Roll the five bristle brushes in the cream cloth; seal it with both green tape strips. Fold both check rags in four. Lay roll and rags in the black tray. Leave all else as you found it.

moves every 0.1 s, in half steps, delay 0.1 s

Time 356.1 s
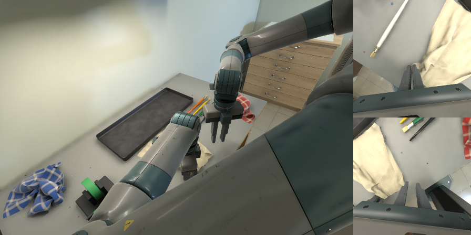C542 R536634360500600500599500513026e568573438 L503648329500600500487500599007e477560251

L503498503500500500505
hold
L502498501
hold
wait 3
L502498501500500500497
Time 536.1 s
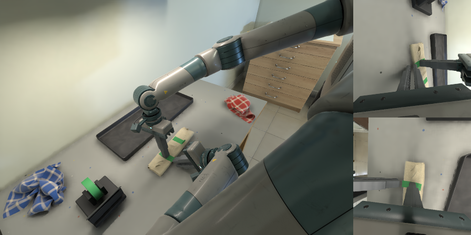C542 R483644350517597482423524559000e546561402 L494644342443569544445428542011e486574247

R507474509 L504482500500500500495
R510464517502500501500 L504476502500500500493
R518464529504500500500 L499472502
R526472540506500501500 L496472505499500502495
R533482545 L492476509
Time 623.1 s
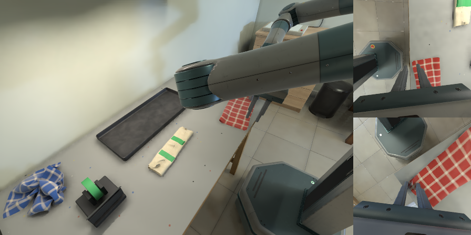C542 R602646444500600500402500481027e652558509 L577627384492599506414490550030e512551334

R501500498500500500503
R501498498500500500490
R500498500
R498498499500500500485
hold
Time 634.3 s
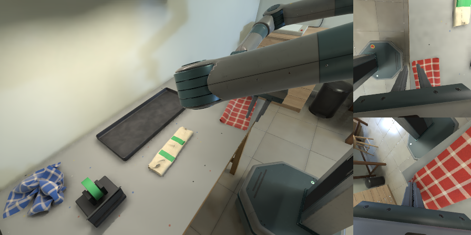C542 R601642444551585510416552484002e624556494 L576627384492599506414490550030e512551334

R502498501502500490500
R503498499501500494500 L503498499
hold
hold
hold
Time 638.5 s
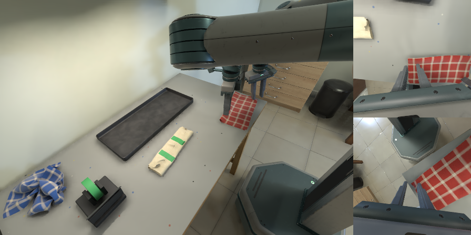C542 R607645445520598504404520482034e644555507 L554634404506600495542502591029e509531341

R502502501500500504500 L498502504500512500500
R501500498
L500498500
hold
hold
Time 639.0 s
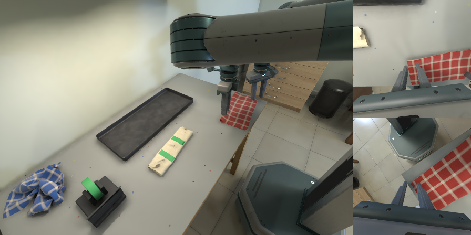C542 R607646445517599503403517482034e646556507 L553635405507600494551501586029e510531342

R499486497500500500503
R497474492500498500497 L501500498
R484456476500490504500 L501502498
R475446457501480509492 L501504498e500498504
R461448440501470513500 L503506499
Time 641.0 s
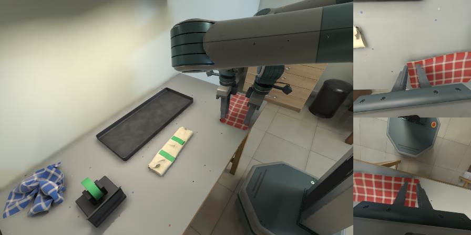C542 R576640392494600506448502415028e601555469 L553640404507600495551501586029e510533343

hold
R503498499
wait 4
L504498502
hold
hold
R502502501 L504502502
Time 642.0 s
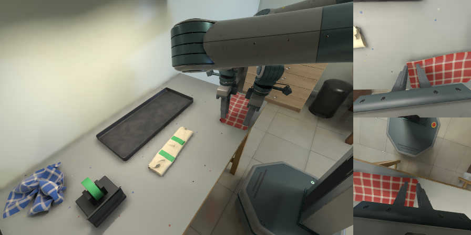C542 R575640392493600506449501414028e601555468 L553640405507600495551501586029e510533344

R502506501 L504506502
R504516502 L504514502
R504522502 L502522501
R504528502 L502528501
R501528503 L502528501
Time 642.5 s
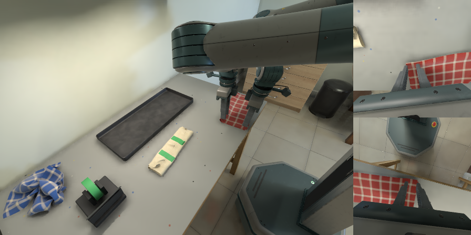C542 R575642392493600506449501414028e601556468 L553642405507600494551501586029e511535344

R501522503 L503522499
R502514501 L503514499500502500497
hold
R503502499 L502502501
hold
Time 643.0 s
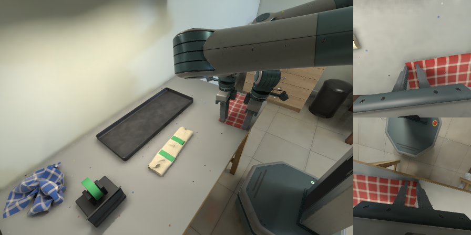C542 R575647392493600506448501414028e602559467 L553647405507600494551501586026e511538345

hold
hold
L504498500502500501505
hold
L503498499500500500496
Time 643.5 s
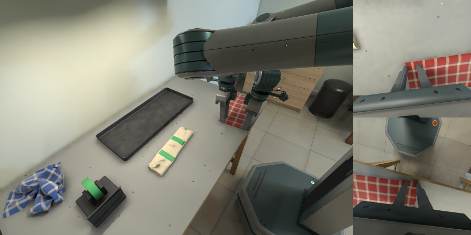C542 R575647392493600506449501414028e602559467 L553647405507600495552501586031e511538345

hold
hold
hold
R504500502
R504502502 L502502501
R502506501 L503504499500500500504
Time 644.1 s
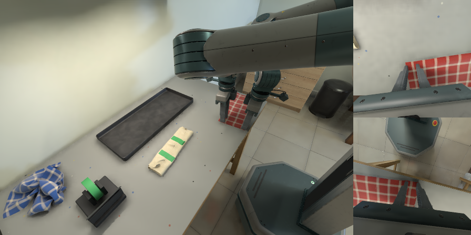C542 R575647392493600506449501414028e602559467 L553647405507600495552501586027e511538345

R502506501500500500497 L504506500
R502506501500500500496
L503504499500500500496
R504506502500500500497 L503504499500500500490
hold
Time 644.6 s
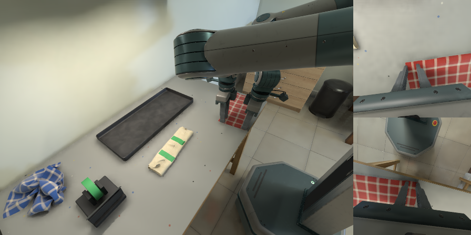C542 R575647392493600505449501414023e602559467 L553647405507600495552501586022e511539345

R505504504500500500496 L506504502500500500497
hold
R506504507500500500494 L507504505500500500495
R506504507 L507504505
R506504507500500500496 L507502505500500500495
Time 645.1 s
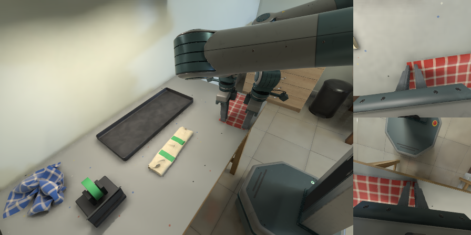C542 R575647392493600505449501414014e602559468 L553647405506600495551501586016e511539345

R506504507 L507502505
R506506507502500501497 L507504505501500498497
R506504507 L507504505
R506504507502500501497 L507504505501500498497
R508504508 L507504505500500500500
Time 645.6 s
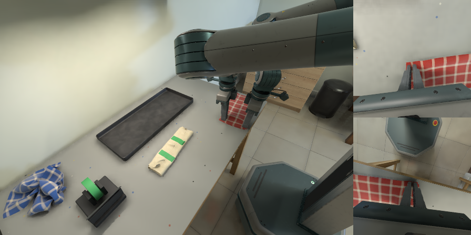C542 R576647393493600505449501414000e603559468 L554647406507600495551501586000e512539346

R507506509 L507504505
L507504505
R505504509 L507504505
hold
R504506506
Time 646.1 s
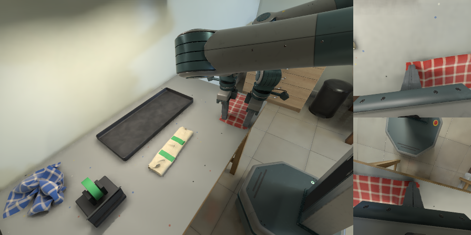C542 R576647394492600505449501414000e603559469 L554647407506600495551501586000e512539347

hold
hold
hold
R505504504
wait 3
R503502503 L504500502
R503498503501500498513 L504496502501500498512
R503492503 L504490500
R504484502500500500524 L504482500501500498523
R504478502500500500500 L504476500
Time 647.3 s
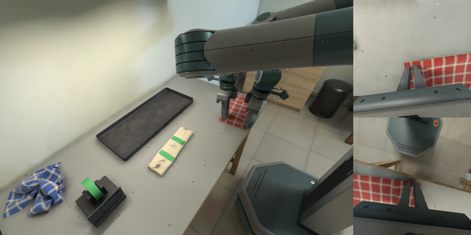C542 R577647394493600505449501414013e603559470 L555647407507600495551501586012e512539347

R504476502500500500509 L504476500500500500509
R504482502 L503482499
R502488501 L502488501
hold
hold
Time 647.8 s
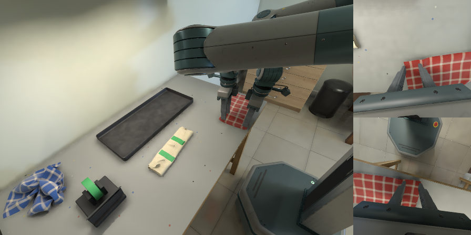C542 R577643395493600505449501414043e603556470 L555643407507600495551500586043e511537346

hold
R503500499 L503500499
R503504499 L503504499
R503508499 L503508499
R500514500 L502512501
R500516500 L500516500
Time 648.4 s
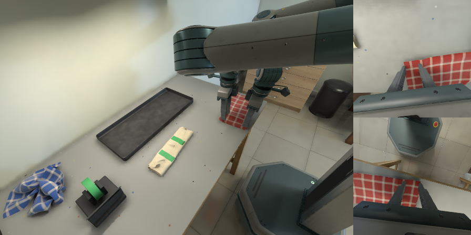C542 R577644395493600505449501414043e603557470 L555644407508600495551500586043e511537346

R500516500 L500516500
R500512500 L500512500
R500508500 L502508501
hold
hold
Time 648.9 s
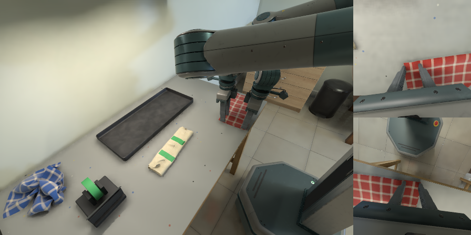C542 R576647394493600505449501414043e603559469 L554647407507600495551500586043e512539346

hold
hold
R502504501 L503502499
R502506501 L503506499
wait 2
L503504499
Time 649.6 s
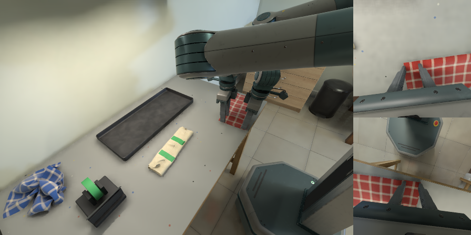C542 R576647394493600505449501414043e603559469 L554647407507600495551500586043e512540346

R502506501500500500492 L503504499498500499492
L504504502
R504506502500500500490 L504506502500500500490
R505506504 L504504502
R505504504500500500494 L504504502500500500492
R505506504 L506504502
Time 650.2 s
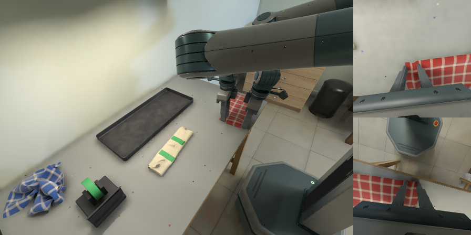C542 R576647394493600505449501414032e604559470 L555647407507600495551501586034e512540347

R505506504500500500496 L506504502500500500497
L506504502
R505504504500500500493 L504504502500500500493
L505504504
R506504502500500500496 L503504503498500499496
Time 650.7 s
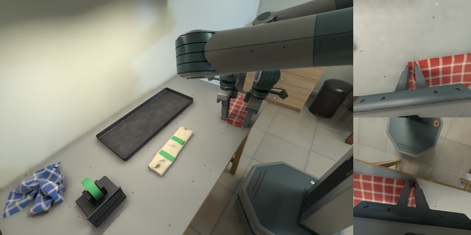C542 R577647395493600505449501414017e604559470 L555647408507600495551501586018e512540348

R505506504 L505504504
R505506504500500500496 L504504502500500500495
L505506504
R506506502500500500497 L504504502500500500497
R505506504 L505504504
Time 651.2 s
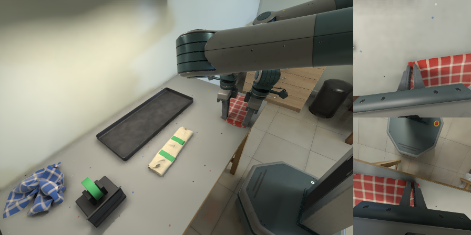C542 R577647396493600505449501414009e604559471 L555647409507600494551501586010e512540348

R506506502 L504504502501500498495
R505506504500500500495 L506506502
R507504505
L506504502
R506506502
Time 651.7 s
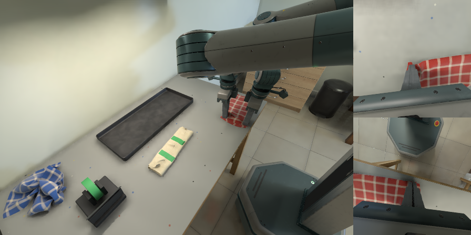C542 R577647396493600505449501414002e605559471 L556647409507600495551501586000e513540349

hold
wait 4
L503502499
R504502502 L503500499500502500514
R504498502 L503492499500502500508
R504492502 L503486499500500500511
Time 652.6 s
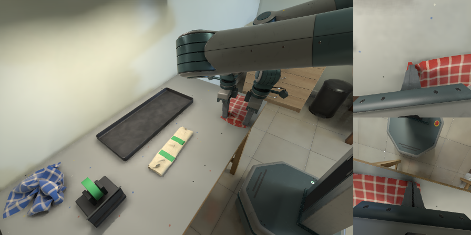C542 R577647396493600505449501414002e605559472 L556647409507600495551501586003e513540349

R502488501 L501478498
R503482499502502501500 L501476498500500500519
R501482498 L499476497
R501482498 L499476497500500500530
R501484498 L496476498
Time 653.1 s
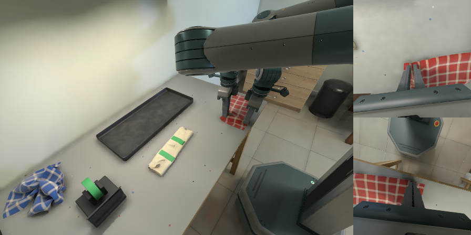C542 R577645396493600506449501414002e604557471 L556644409507600495552501586025e512538348

R501484498 L498478499500500500504
R501486498 L498482499
L501488498
R503494499
hold
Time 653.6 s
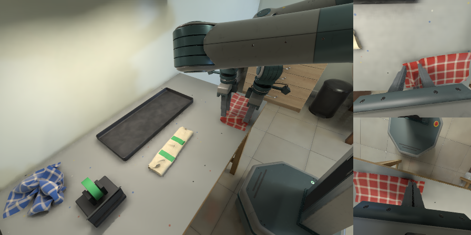C542 R577642396493600506448502414002e603555471 L555640409507600495551501586040e511535346

hold
hold
R502502501
R502504501
R504508502
R504512502
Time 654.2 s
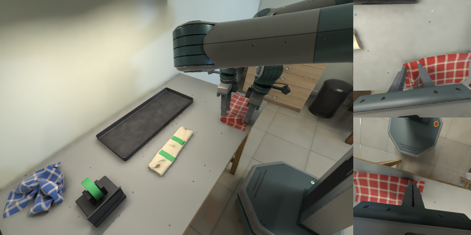C542 R577642396493600506448502414002e603555471 L555639409507600495552501586040e511535346

R504512502
R502510501
hold
hold
R503498499
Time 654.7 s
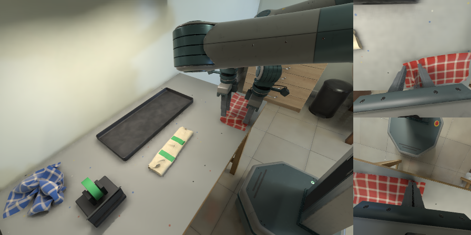C542 R577645396493600506448502414002e604557471 L555640409507600495552501586040e511535346

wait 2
R501498498500500500514
R500500496500500500518
R495500491
R493502486498500499515
R492500483
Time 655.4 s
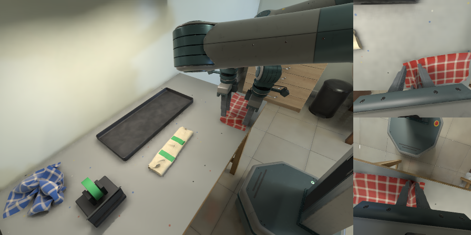C542 R577645396493600506448502414020e603557471 L555640409507600495552501586040e511535346

R492500483500500500506
R494500489
R497500492
R500500496
hold
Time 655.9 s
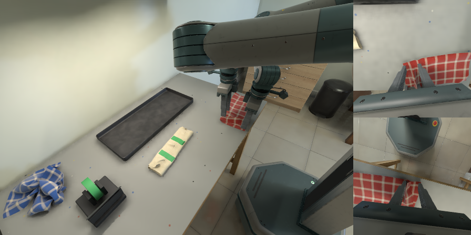C542 R575645393494600506448502414041e602557468 L555640408507600495552501586040e511535346

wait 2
R502500501
R502502501
R503506499
R503508499
R503508499499498502500
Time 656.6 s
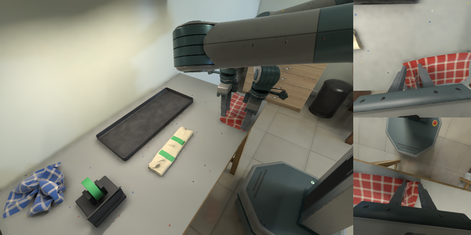C542 R574646392494600506448502414041e602558467 L555640409507600495552501586040e511535346

R502506501
hold
hold
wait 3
R504500500
R503504499
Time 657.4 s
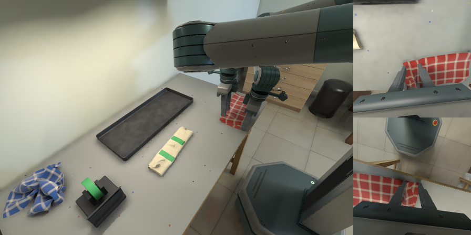C542 R574647392493600505449501414041e602559467 L555640409507600495552501586040e511535346

R503506499
hold
hold
hold
R504504502498500499490
R506504502498500499490
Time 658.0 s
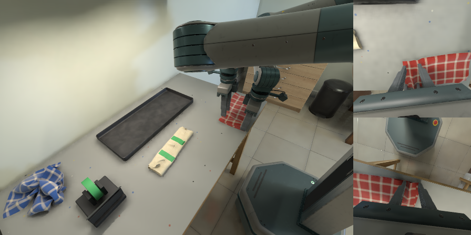C542 R574647392493600506449501414041e602559467 L555640409507600495552501586040e511535346

R505504504500502500497
R505504504
R505504504499500502493
R506504507
R507504505499500502496
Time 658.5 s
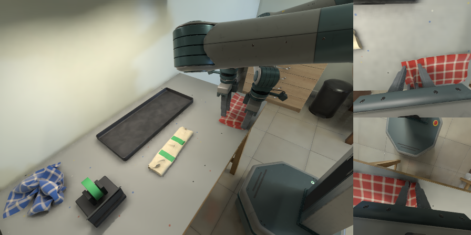C542 R575647393493600506449501414023e602559468 L555640408507600495552501586040e511535346

R506504507
R507504505500500500495
R506504507
R506504507500500500492
R508504508500500500492
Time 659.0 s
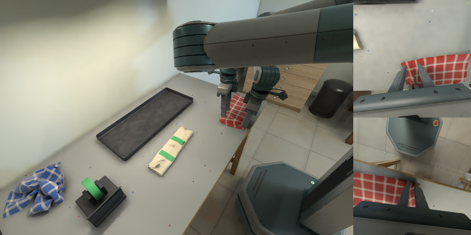C542 R575647394493600505449501414012e603559469 L555640408507600495552501586040e511535346

R508506508
R508508508500500500496 L502498501
R508508508
R508502508
hold
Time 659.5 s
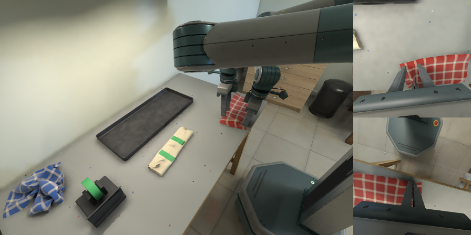C542 R576647395493600505449501414003e604559470 L554640409507600495552501586040e511535346

hold
R503504503
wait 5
L499490497
R503502503497500501500 L492480492499498502500
R504498502494500504500 L483464484500494500500
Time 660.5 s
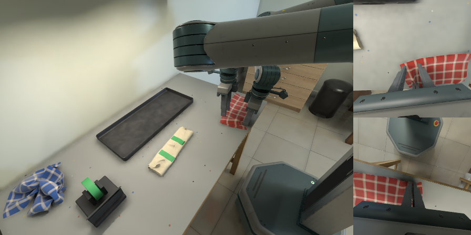C542 R576647395493600505449501414003e604559471 L554639408507600495552501586040e511535346

R504494502492500508500 L474452474502488501500
R504492502492500509500 L469446465503480499500
R503488499489500510500 L470448459503474497500
R503488499487500510500 L474454458503470497500
R503488499487500510500 L478462460505468498500e490476428
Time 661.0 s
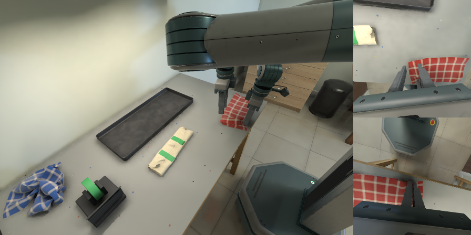C542 R577646396488599498449492414003e607559475 L548629402508600498540499592040e508529336

R502490501490500509500 L480470465505468498500
R502490501490500509500 L482476466503466497500
R503492499490500509500 L486480468504466495500
R503492499487500510500 L487482468504466495500
R504494500487500510500 L489484469504468495500
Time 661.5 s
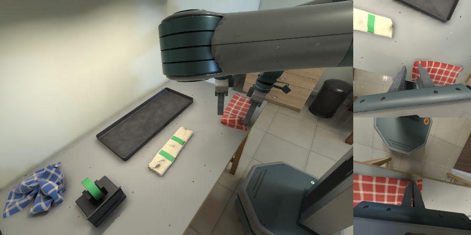C542 R577644395481598490450482415003e612560481 L544623394510599504516494599040e507525320

R504492502489500510500 L489486469503468497500
R504492502489500510500 L489486471503468497500
R502492501489500510500 L489486471502468496500
R503494499488500508500 L490486472502466494500
R503494499488500508500 L490486472502466494500
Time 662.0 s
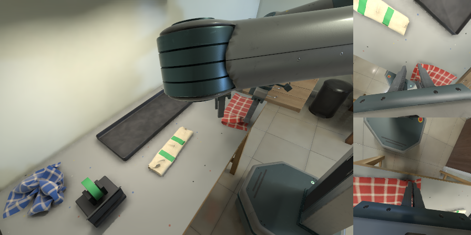C542 R577643396474595481452471417003e619562487 L541620387512599509491492599040e508525306

R503494499488500508500 L492488473502466494500
R503494499489500510500 L492490473502468494500
R502494501489500510500 L493490475501468494500e508496460
R502494501489500510500 L493490475501468494500e509496458
R502494501489500510500 L493488475501468494500e510496461
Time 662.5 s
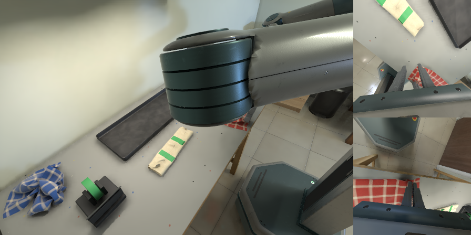C542 R577642395469591473454461420003e626565491 L539618381513598514466491594040e510525295

R504496500487500510500 L493490475501468494500e511498459
R503494499487500510500 L493490475501468492500
R502494501488500508500 L493492475499466491500
R503496499490500509500 L494492478499468491500
R504496500490500509500 L493494480499470493500
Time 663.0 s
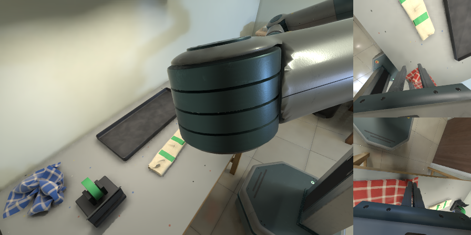C542 R577641395463586465457451424003e634567495 L537616376515597518444493582040e513524285

R504496500492500508500 L496494485500476496500
R502496501493500506500 L498496488500484496500
L502496494501492498500
hold
hold
